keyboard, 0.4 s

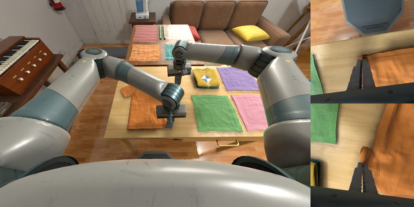R 150 537 478, 11 99 0, -99 11 0, 4. L 85 553 220, 10 99 0, -99 10 0, 4. Base. Head 0 57. Camera 1339, 0 84 54, 100 0 0

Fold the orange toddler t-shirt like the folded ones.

R> a27 r24 l6 L> a9 r12 l6 x4
